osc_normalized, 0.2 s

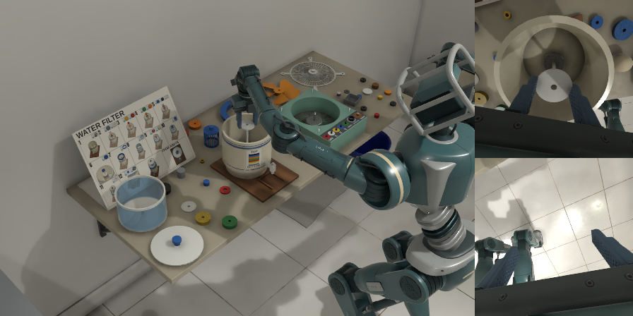R 339 -398 927, 0 0 -100, 0 -100 0, 110. L 625 288 932, 1 0 -100, -26 -97 0, 49. Base. Camera -846 1353 2297, 63 -44 -64, -57 -82 0

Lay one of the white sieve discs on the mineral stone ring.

[0.000, 0.000, 0.000, 0.000, 0.000, 0.000, -1.00, -0.002, 0.001, -0.015, 0.000, 0.000, 0.000, 0.20, 0.000, 0.000, 0.000]
